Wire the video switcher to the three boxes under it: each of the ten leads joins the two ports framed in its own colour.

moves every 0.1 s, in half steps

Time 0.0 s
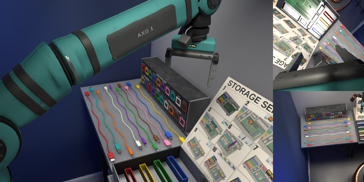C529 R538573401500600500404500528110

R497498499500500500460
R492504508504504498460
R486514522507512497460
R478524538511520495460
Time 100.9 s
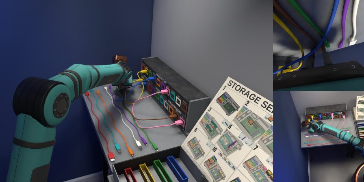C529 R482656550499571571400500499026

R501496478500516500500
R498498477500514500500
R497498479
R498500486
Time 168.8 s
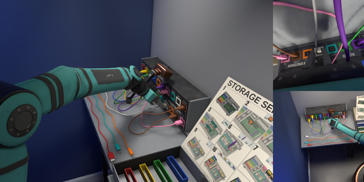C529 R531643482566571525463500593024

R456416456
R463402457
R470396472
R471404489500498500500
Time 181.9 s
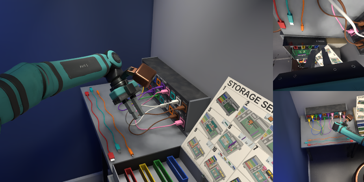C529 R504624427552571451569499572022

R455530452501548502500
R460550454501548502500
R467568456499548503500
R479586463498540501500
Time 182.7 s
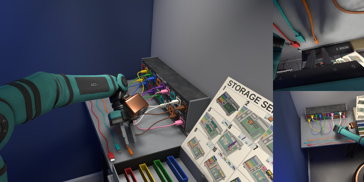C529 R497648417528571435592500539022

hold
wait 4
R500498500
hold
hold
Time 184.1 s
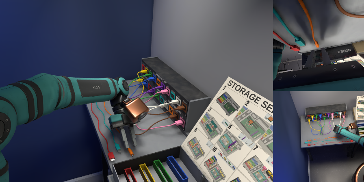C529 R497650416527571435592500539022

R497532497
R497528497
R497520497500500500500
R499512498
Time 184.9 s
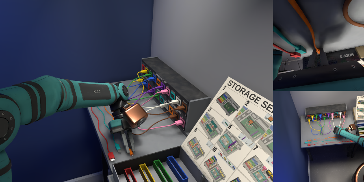C529 R497656416527570434592500538010

hold
hold
R500498500
R501486502502492499500
R502468504500484500500
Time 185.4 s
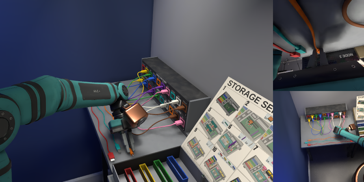C529 R497656416528570435592500539010

R500444504500474500500
R501428508500466500500
R502420514502460499500
R505418522502456499500
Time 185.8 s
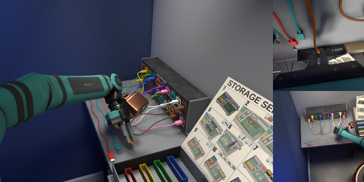C529 R498644418541571442582500558010

R509422531502454499500
R512428541500452500500
R515438548499452498500
R517444554499452498500
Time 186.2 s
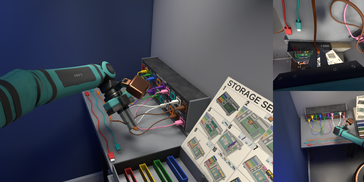C529 R500632426555571456562500578010

R522450558502452499500
R521452561502452499500
R524454564502452499500
R524458564502452499500
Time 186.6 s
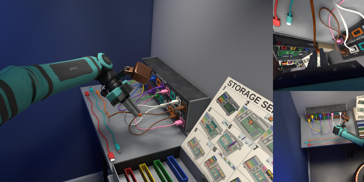C529 R504624436565571473538501593010

R527462565502452499500
R529466566502452499500
R534472566502452499500
R538476566502452499500
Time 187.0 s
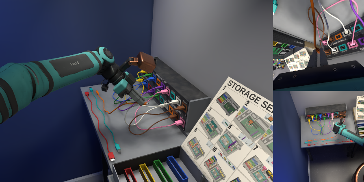C529 R508620446570571490514500599010

R543480566502452499500
R547486567502452499500
R551494565502452499500
R550502563502454499500
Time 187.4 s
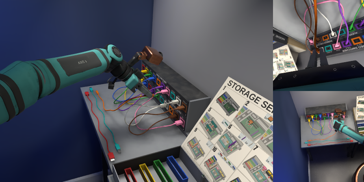C529 R517617460570571512482501598010

R546520554502460499500
R540542546503468501500
R531574530503480501500
R523598516502488499500
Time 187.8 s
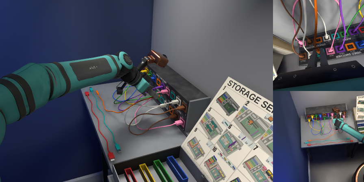C529 R524626467566571525465500594010

R521608508
R524604505500498500500
R531580506
R535556509
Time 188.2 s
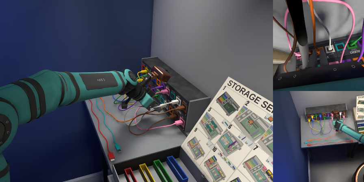C529 R528641468566570526464500593010

R537530510
R535512511
R525502506
hold
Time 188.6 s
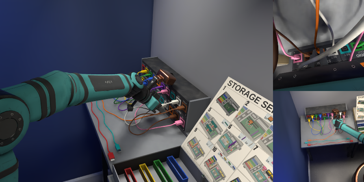C529 R534646470566571526464500593010

hold
R497494499
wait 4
R497496499
hold
hold
R500496500
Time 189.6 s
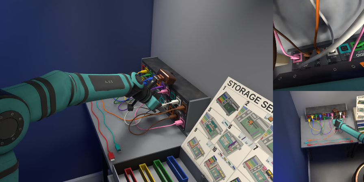C529 R534645471566571526464500593010

R503496501
R508496503
R510496502
R511498504
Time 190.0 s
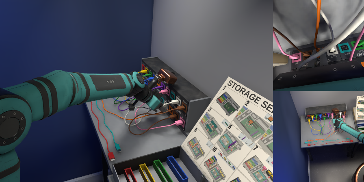C529 R536645471566571526464500593010

R510498502
R510498502
R510498502
R511496504
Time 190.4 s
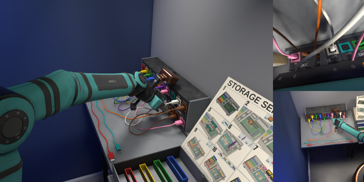C529 R537645472566571526464500593010

R512496503
R513498505
R515498504
R518498505
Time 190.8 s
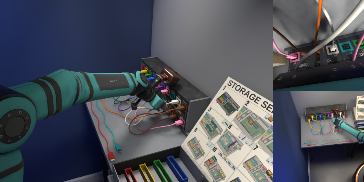C529 R539645472565571525464500593010

R518498507
R518498507
R499498498500500500500
R499498498501500497500
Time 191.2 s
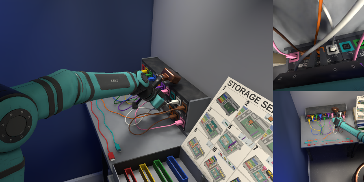C529 R539645472565572525464500593010

hold
hold
hold
hold
R499498498500500500511
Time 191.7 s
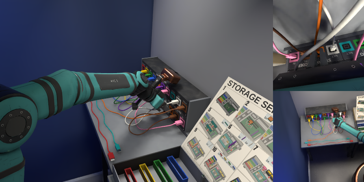C529 R539645472566571525464500593010

hold
R497498497
R491494495
R483486492
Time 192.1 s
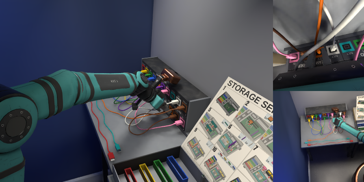C529 R539645472566571525464500593021

R475474489
R464456488
R457436486
R451412489
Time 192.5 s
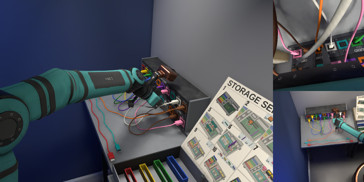C529 R534640471566571525464500593021

R450394492
R455394498500498500500
R458402503500496500500
R457426512500490500500
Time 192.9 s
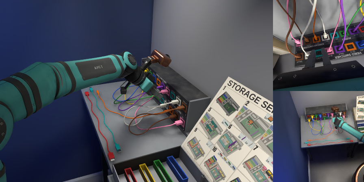C529 R526622470566571526463500593021

R451448524502484499500
R444476536502476499500
R434496549500468500500
R426512559500460500500
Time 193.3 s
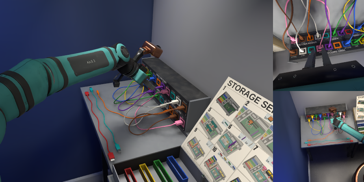C529 R517617476562571534452500588021

R421520564500456500500
R416524566502454499500
R416526566501454502500
R414526567501454502500
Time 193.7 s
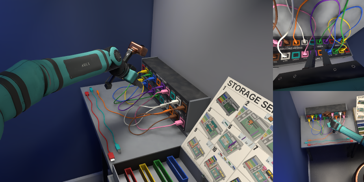C529 R503621487551571549431501572021

R415526569501454502500
R415524569503454501500
R415524569503452501500
R416524566501452502500
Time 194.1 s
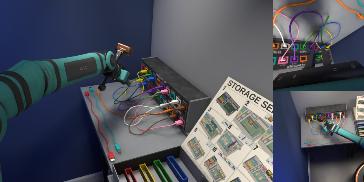C529 R489625499536571561414500551021

R416526566501452502500
R414526567501454502500
R414526567501454502500
R414524567502454499500
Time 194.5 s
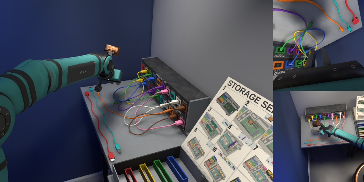C529 R476629509520571567404500529021

R416524566503452501500
R416526566501452502500
R419530564501452502500
R426534559501456502500
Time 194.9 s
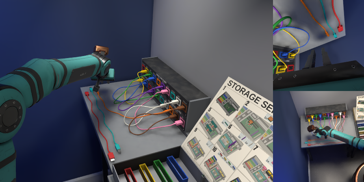C529 R460635522499571570400500498021

R434538553501458502500
R451544542501464502500
R468546532501470502500
R482548523501476502500
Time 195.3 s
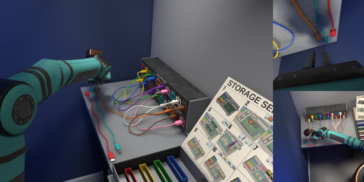C529 R451642530483571569403500476021

R489544516500480500500
R495532509
hold
hold
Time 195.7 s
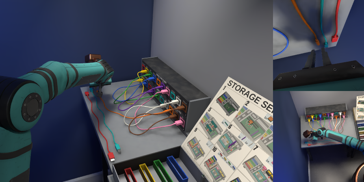C529 R449649533477571567405500468021

hold
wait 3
R502498499
hold
hold
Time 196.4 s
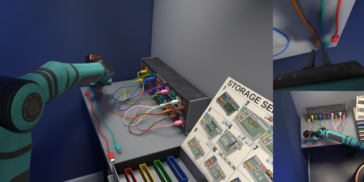C529 R450649533477571567405500468021

hold
hold
R497508497
R496518495500498500500
R496528495
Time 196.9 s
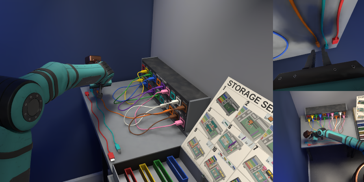C529 R449651532477571567405500467021

R497530497503498501500
R498528496
R499522498
R499512498500500500500
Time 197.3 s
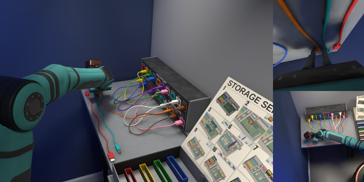C529 R449656532476570567406500467021

hold
hold
R499498498500500500479
hold
hold
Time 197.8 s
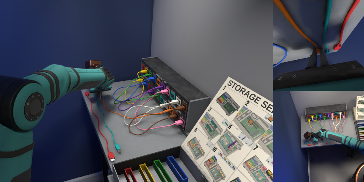C529 R449656532476570567406500467011

hold
R499496498
R499478498500506500500
R501456497500512500500
R503428497500522500500
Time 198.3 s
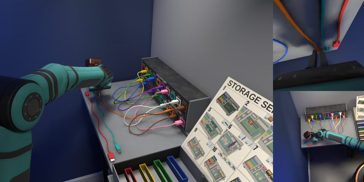C529 R449652532479570568404500471010

R508414494500528500500
R523414488500536500500
R538422481502542499500
R551436473502546499500
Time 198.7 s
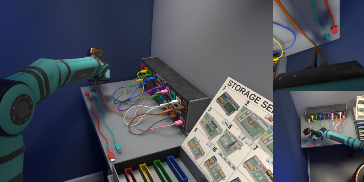C529 R454639530494570571400499492010

R558448468501548497500
R564456463499548498500
R568462461499548498500
R572468459500548500500
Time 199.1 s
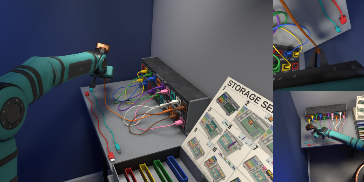C529 R465632524514570570402500520010

R573470458500548500500
R573474458499548498500
R575472458499548498500
R575472458499548498500
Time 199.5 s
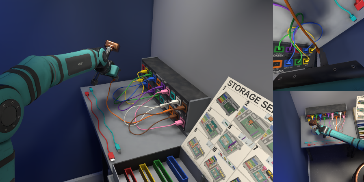C529 R477627518533571563411500546010

R574472456499548498500
R574474456499548498500
R574472456499548498500
R574472456500548500500
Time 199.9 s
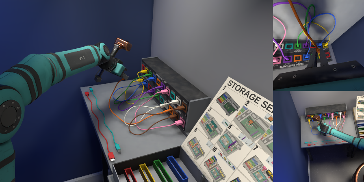C529 R488623511547570553425500566010

R574472456500548500500
R573474457499548498500
R573476458499546498500
R571486464499542498500
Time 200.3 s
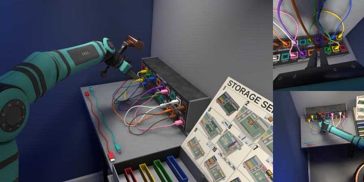C529 R501619504560570539446499584010

R568498472497536499500
R563518483498528501500
R557532496500518500500
R555540506
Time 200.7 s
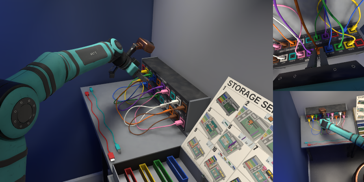C529 R513622501566571526463499593010

R550538513
R545524513
R539512513
R526502508
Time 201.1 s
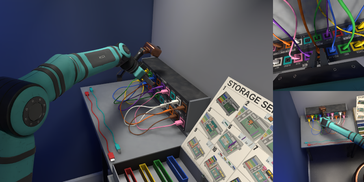C529 R521627504566570526464499593010

hold
hold
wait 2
R500498500498500501500
R505498502
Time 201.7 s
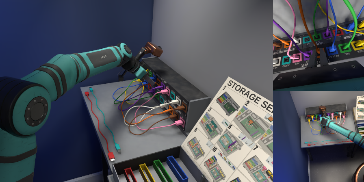C529 R522627504566570526464500593010

R508498503
R511498504
R510498502
R510496502
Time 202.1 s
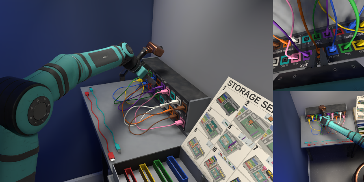C529 R524627505566571525464500593011

R511496504
R513496505
R513498505
R516498506501500497500
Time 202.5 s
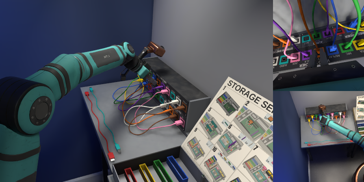C529 R525627506565572525464501593010

R518498507501500497500
R521498508
R501498497500500500500
R497498497501498497500
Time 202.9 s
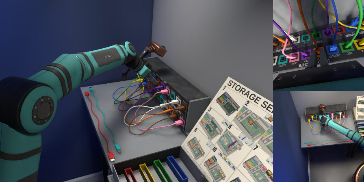C529 R526627506565572524465501594010

hold
hold
hold
hold
R496498495502502499513
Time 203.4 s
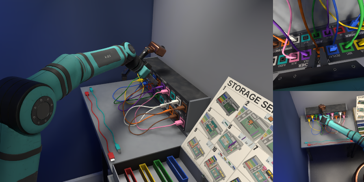C529 R526627506566571525464501593010

R494498496
R491498495
R489494496500500500500
R486486493
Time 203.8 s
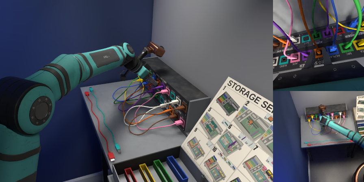C529 R525627506566571525464500593023

R480474489
R471458484500502500500
R462450478500504500500
R456456460500514500500
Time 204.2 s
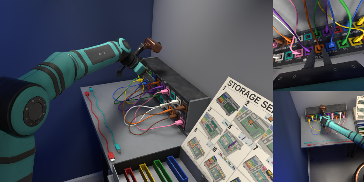C529 R520620503566571524466500594023

R453468444500524500500
R455484428500534500500
R459498418500540500500
R459506413500544500500
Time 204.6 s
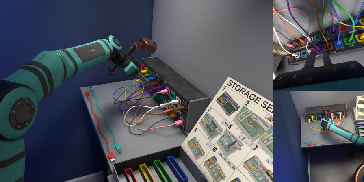C529 R512618491570571511485500599023

R460508410498546501500
R460510410498548501500
R462510410498548501500
R460512410498548501500
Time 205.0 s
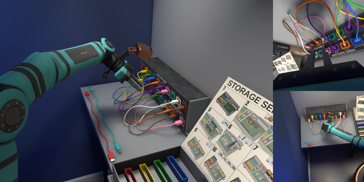C529 R506620476570571492512500599023

R460510410498548501500
R460510410498546501500
R460510410498546501500
R460512410498546501500
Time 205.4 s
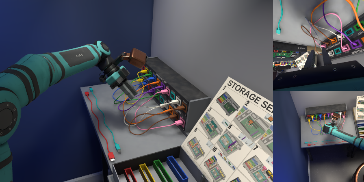C529 R499622461565571473538500592023

R461512412498548501500
R461510412498548501500
R460510410498548501500
R458512411498548501500
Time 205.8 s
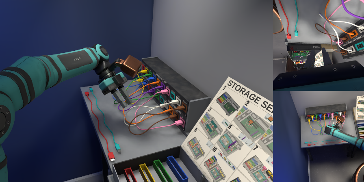C529 R492624446555571456562500578023

R458514411498546501500
R462520414500546500500
R464530415500546500500
R469548422498546501500
